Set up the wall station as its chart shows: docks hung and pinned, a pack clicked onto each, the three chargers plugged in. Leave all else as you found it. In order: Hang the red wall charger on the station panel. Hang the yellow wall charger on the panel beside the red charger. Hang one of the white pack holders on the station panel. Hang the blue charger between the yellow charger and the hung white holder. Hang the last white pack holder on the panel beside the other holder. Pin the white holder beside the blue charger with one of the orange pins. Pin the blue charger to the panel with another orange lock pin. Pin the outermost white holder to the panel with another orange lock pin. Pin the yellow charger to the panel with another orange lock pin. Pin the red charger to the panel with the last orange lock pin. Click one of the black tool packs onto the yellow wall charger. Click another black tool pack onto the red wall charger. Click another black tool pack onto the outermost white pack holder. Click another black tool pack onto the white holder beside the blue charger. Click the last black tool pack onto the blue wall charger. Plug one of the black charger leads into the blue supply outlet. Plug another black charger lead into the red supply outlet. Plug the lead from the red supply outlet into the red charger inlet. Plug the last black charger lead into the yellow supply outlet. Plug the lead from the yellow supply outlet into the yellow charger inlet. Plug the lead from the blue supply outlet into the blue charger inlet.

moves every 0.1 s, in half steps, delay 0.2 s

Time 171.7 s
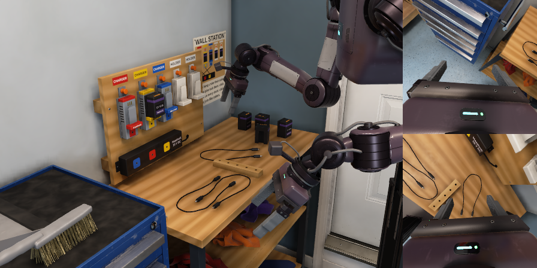C521 R521618621471595514467476591080e594587562 L526622438436576506508499600110e654570445

R556496568509472480500
R555498567507470479500e499498541
R555498567507470479500
R555500564507470479500e513500544
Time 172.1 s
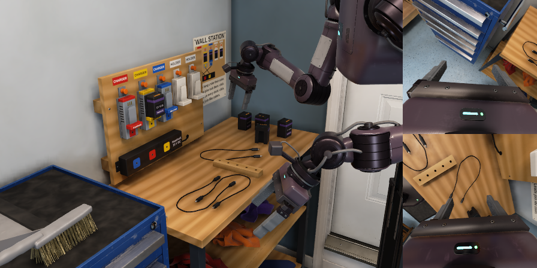C521 R532619634482597514444478580080e588586565 L526622438436576506508499600110e654570445

R554500562509470480500e520500545
R554510560507472482500e525502545
R549520555506472483500e537502545
R545536548506476483500e555504547
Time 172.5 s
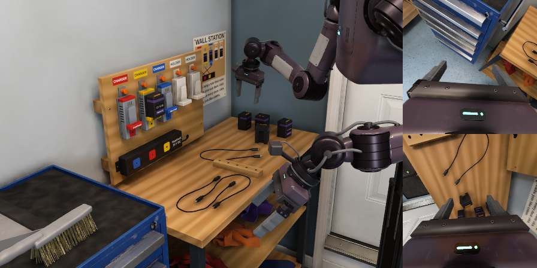C521 R543619648495598517424485563080e590585575 L526622438436576506508499600110e654570445

R540552543506480486500e569502550
R535572535503482489500e579494557
R531584528503484492500
R527590521501488493500
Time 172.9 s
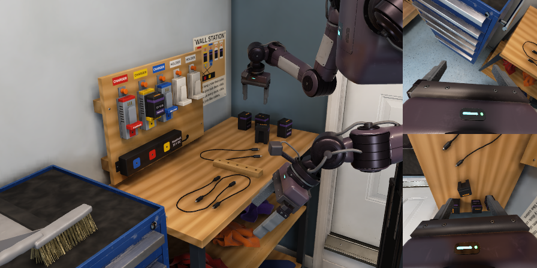C521 R553626658504598521412493547080e602586586 L526623438436576506508499600110e654570445

R524588516501492496500
R518574513503492497500
R513560510501494499500
R507540507501496499500
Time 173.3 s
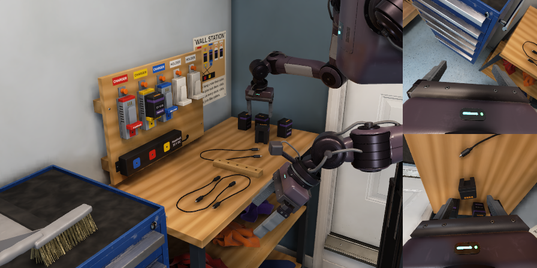C521 R559645663508597523408499538080e620580600 L526622438436576506508499600110e654570445

R506524506
R504512504
hold
hold
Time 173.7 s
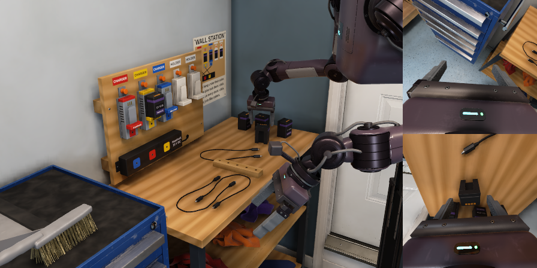C521 R561654665509597524406500535080e623577604 L526623438436576506508499600110e654570445

hold
hold
R500504500
hold
hold
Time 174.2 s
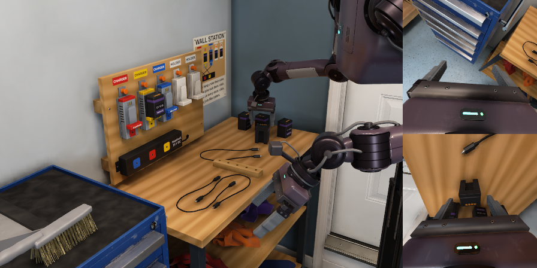C521 R561654665509597524406500535080e624577604 L526623438436576506508499600110e654570445

R501502501
hold
hold
R501512504
R503520506
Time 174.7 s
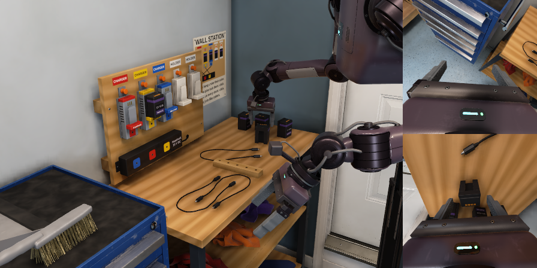C521 R560654665509597524406500535080e623578604 L526623438436576506508499600110e654570445

R506532508
R506544511499500501500
R506550514
R506550514
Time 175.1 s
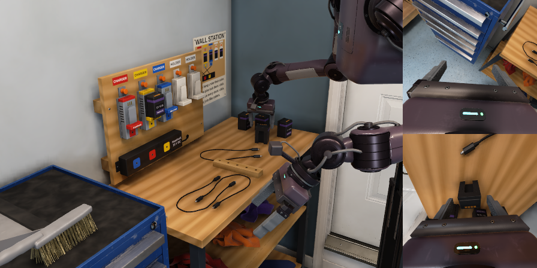C521 R561657665509597524406500535080e623577605 L526623438436576506508499600110e654570445

R507544513
R506536511
R504526507
R504516504
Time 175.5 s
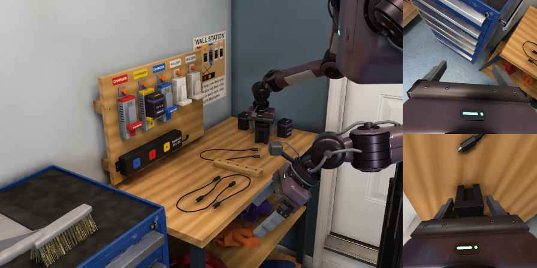C521 R561667668509597524406500535080e620575608 L526623438436576506508499600110e654570445

hold
R503506503
R503504503500500500460
R501504504499500499460
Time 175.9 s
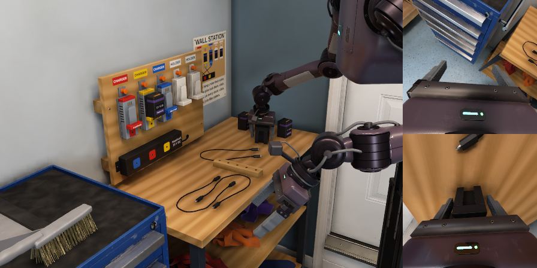C521 R562671669509597524406500535080e618575608 L526623438436576506508499600110e654570445

R503504503499500499460
R501504501
hold
R501504501500500500460
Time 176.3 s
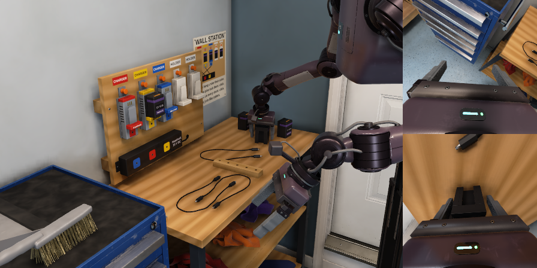C521 R562671669509597523406500535080e617575609 L526623438436576506508499600110e654570445

R503504503500500500460
R503504503499500501490
R503504503500500500490
R503504503500500500490
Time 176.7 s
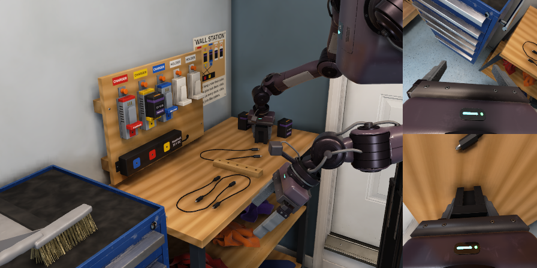C521 R562671669509597523406500535056e617575609 L526622438436576506508499600110e654570445

hold
hold
hold
hold
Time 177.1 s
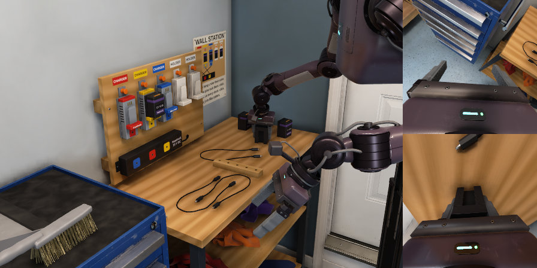C521 R562671669509597523406500535056e617575609 L526623438436576506508499600110e654570445

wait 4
R503488503
R504470501500502500500
R503458497500508500500e507512482
R503454489500516500500
R506460480500526500500
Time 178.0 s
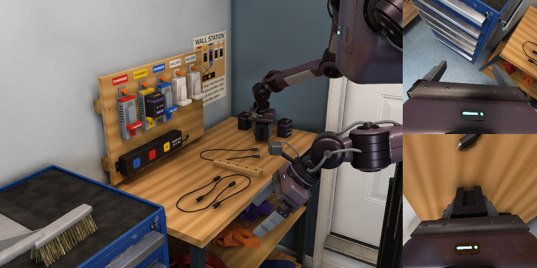C521 R562666669509597523407500536056e619575608 L526622438436576506508499600110e654570445

R507470479500532500500
R507484476500534500500
R507492476500534500500
R507502476499536499500
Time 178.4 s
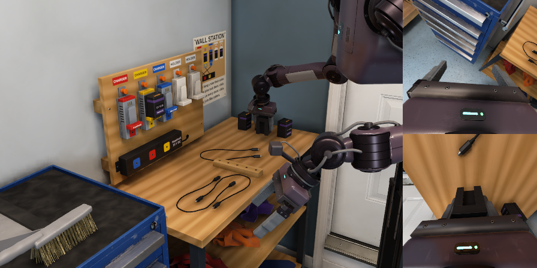C521 R563658664514597521416500555056e621579603 L526623438436576506508499600110e654570445

R507510476499536499500
R507512473500534500500
R507512473500534500500
R509514475500534500500
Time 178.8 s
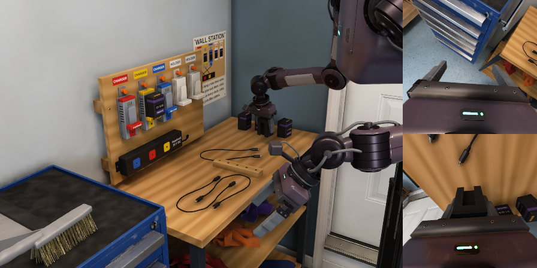C521 R565659658519597516434501575056e619582597 L526622438436576506508499600110e654570445

R507514476500534500500
R506512475500534500500
R506512475500534500500
R506512475500534500500
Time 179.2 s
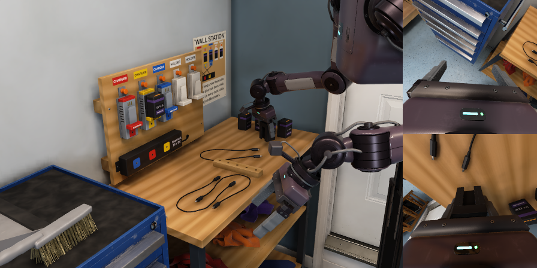C521 R566661652523597511456500590056e618584592 L526622438436576506508499600110e654570445

R506512475500534500500
R507512476499532499500
R506510480499528499500
R504508484500522500500
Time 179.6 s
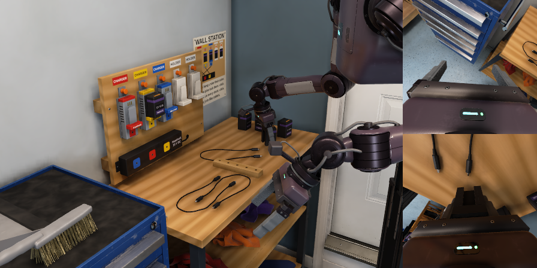C521 R567664646525597505481500598056e617586587 L526623438436576506508499600110e654570445

R504506490500516500500
R504504493500510500500
R501504496500506500500
R503502500500504500500
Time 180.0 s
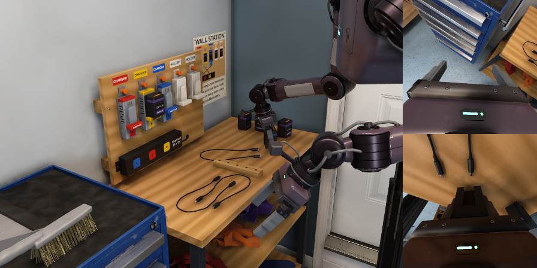C521 R567665643526597500497500600056e616587584 L526622438436576506508499600110e654570445

R501502501
hold
hold
hold
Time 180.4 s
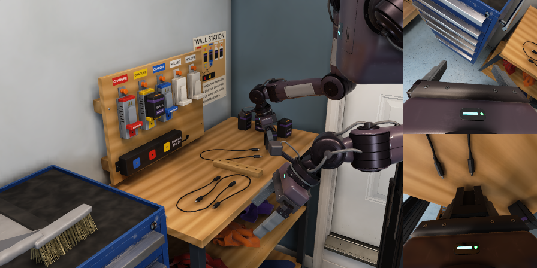C521 R567666642526597500499500600056e616587583 L526622438436576506508499600110e654570445

hold
hold
R503498503
hold
R501500501
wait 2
R501508501
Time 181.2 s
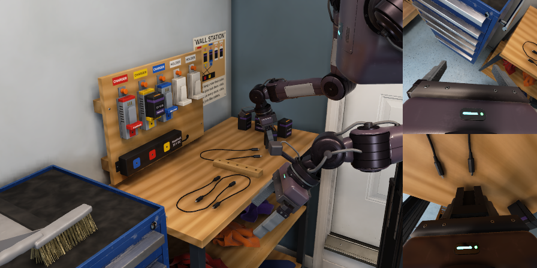C521 R567665642526597500499500600056e616587583 L526622438436576506508499600110e654570445

R501516501
R500522503
R500524503
R503520503
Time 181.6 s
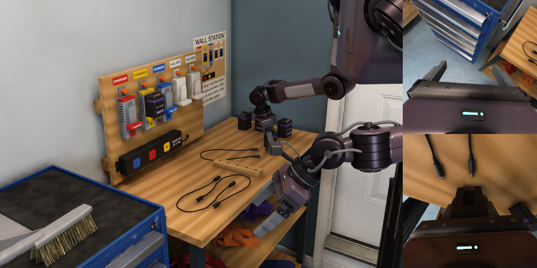C521 R567667642526597500499500600056e616587584 L526623438436576506508499600110e654570445

R503514503
hold
hold
hold
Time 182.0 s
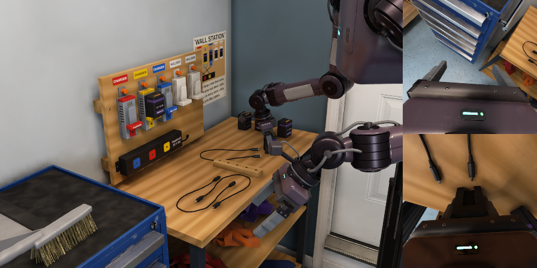C521 R567671642525597500499500600056e615587585 L526622438436576506508499600110e654570445

R503506500500500500513
hold
hold
hold
hold
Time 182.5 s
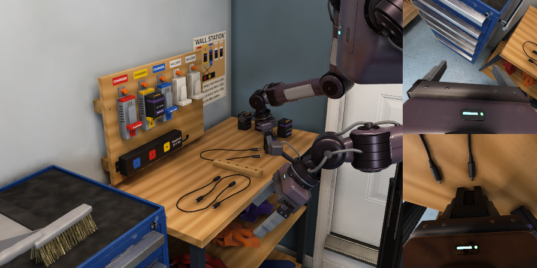C521 R567671642525597500499500600066e615587585 L526623438436576506508499600110e654570445

R503502503
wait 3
R501502501499500504500
R500500503499500510500
R497498503500500520500
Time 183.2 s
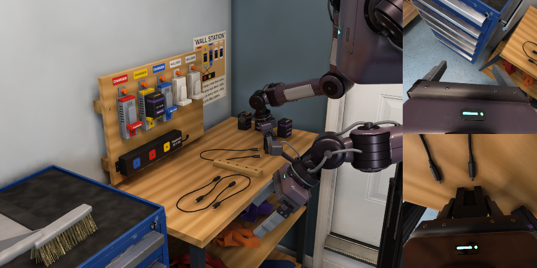C521 R567671642525597500499500600069e615587585 L526622438436576506508499600110e654570445

R497496503500500528500
R499496501500500534500
R497494503500500537500
R496496504500500537500
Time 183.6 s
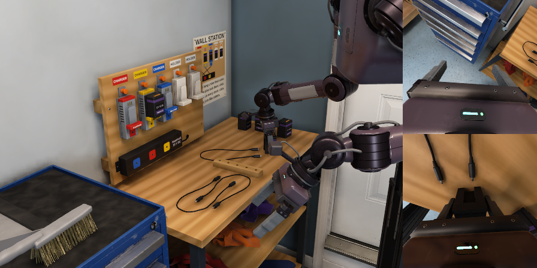C521 R567670642512599500499500600069e617588580 L526623438436576506508499600110e654570445

R497496506499500535500
R497496506499500535500
R500496506500502537500
R500498503500500534500e475502472
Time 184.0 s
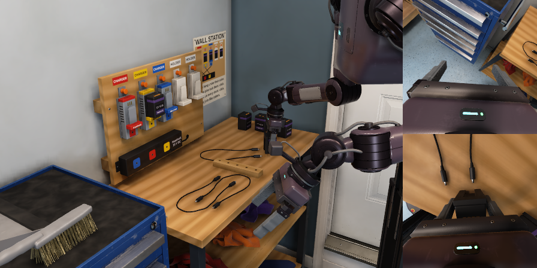C521 R565669642484599500499500600069e615589571 L526623438436576506508499600110e654570445

R500498503500500534500
R500500503500500528500
R501502504499500518500
R504504504499500510500
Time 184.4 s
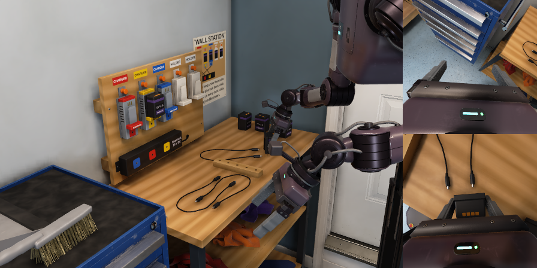C521 R564667642458591500500500600069e610590569 L526623438436576506508499600110e654570445

R504504504
hold
R503504503500500500460
R503504503500500500460
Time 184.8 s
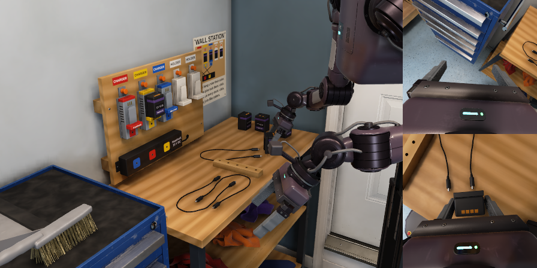C521 R564667642450586500500500600069e610590570 L526623438436576506508499600110e654570445

R504504501499500499460
hold
R503504503500500500460
R503504503500500500490
R503504503500500500490
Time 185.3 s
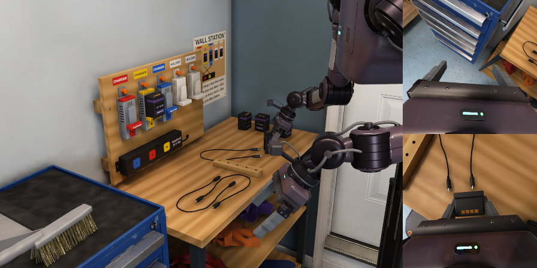C521 R564667642450587500500500600056e610590570 L526622438436576506508499600110e654570445

R503504503500500500490
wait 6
R504506504
hold
hold
Re507502479
Re531502486
Re548500494
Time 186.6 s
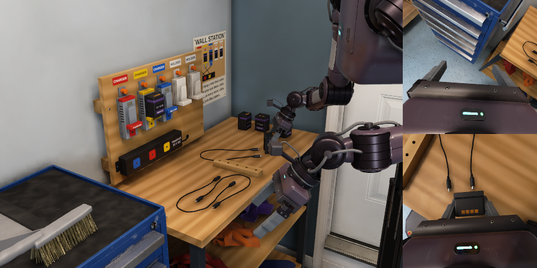C521 R564667642450587500500500600056e610590570 L526623438436576506508499600110e654570445

Re555496499
Re554494503
Re552492507
Re552490510
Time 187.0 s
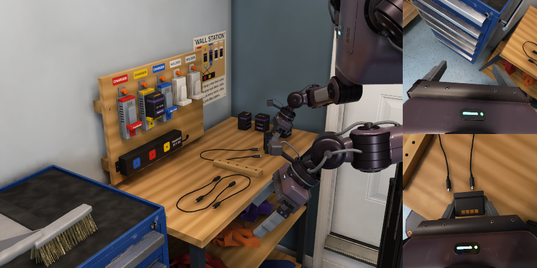C521 R564667642450587500500500600056e620589574 L526622438436576506508499600110e654570445

R503504503e549486513
R504490501e534490500
R501472499
R483454489500502500500
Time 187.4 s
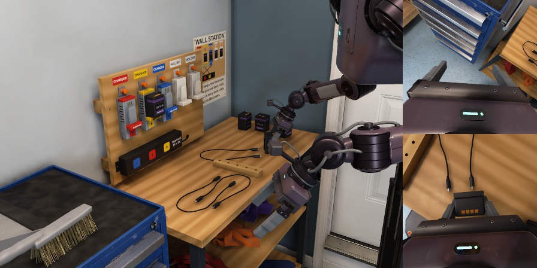C521 R564667642450587500500500600056e632586580 L526623438436576506508499600110e654570445

R469446474500506500500
R451446459500508500500
R438448446500512500500
R432450443500512503500
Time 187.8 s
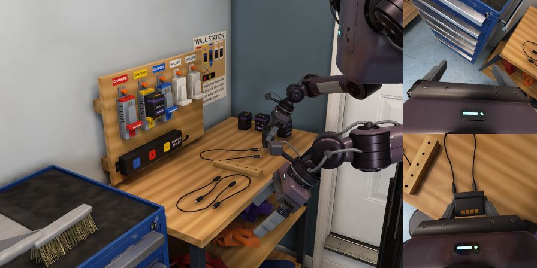C521 R561658639450587501502500600056e634586576 L526622438436576506508499600110e653570445

R431450445500512503500
R431450445500512500500e466508441
R432450443500512500500
R431450445499512501500
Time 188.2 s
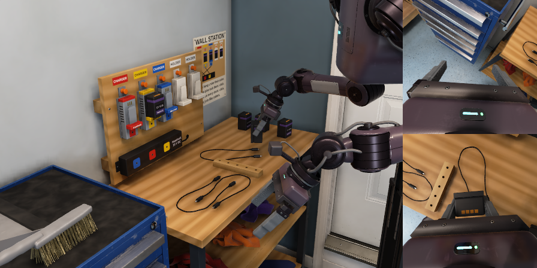C521 R546646626450587506511500599056e631588564 L526623438436576506508499600110e654570445

R432448446500512503500
R432446446501512501500
R434446445500512500500
R434448445499512501500
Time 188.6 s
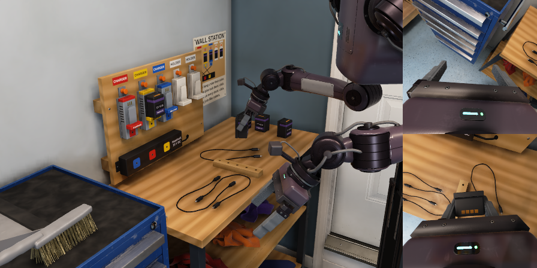C521 R530635613451587511521500598056e626588555 L526623438436576506508499600110e654570445

R432450443499512501500
R435450443499510501500
R434448445499510501500
R432448443500512503500
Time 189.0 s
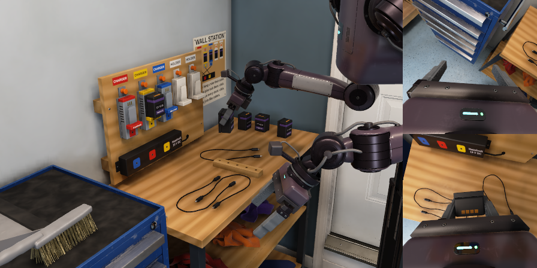C521 R514624599453587515530500595056e626589559 L526622438436576506508499600110e654570445

R434450445500512503500
R432450449499510501500
R428450450499510501500
R424452457500510500500
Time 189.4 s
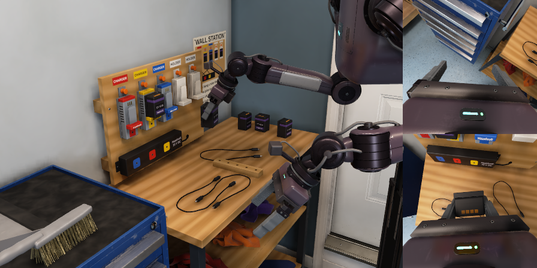C521 R499613586454586520539500592056e617589578 L526622438436576506508499600110e654570445

R421454466500510500500
R417456476499510501500
R411460484499508501500
R408462490499508501500
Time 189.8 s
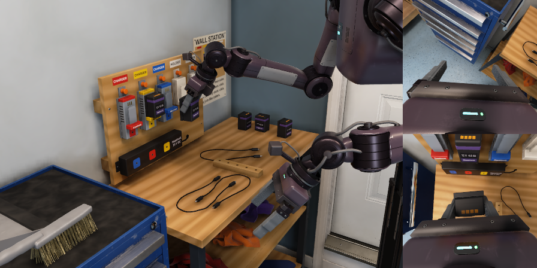C521 R482603576456587524547499589056e594585584 L526623438436576506508499600110e654570445

R407464494499508501500
R412468497499506501500
R424470497497504503500
R439476496497504503500
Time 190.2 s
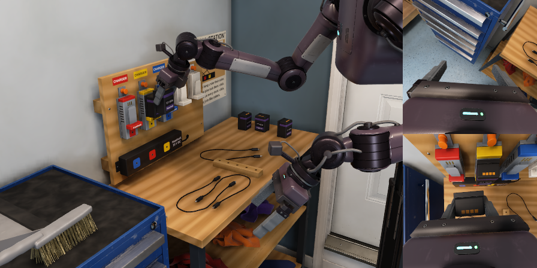C521 R460595574458587527553499585056e572575581 L526622438436576506508499600110e654570445

R456482496
R473488496499502501500
R486492497
R496496499
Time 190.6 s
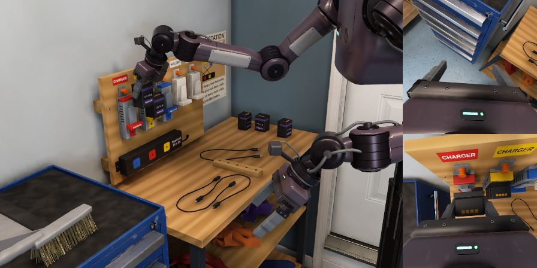C521 R445589574458586528556500583056e559566577 L526622438436576506508499600110e654569445

R501500499
hold
hold
R501502504499500499500
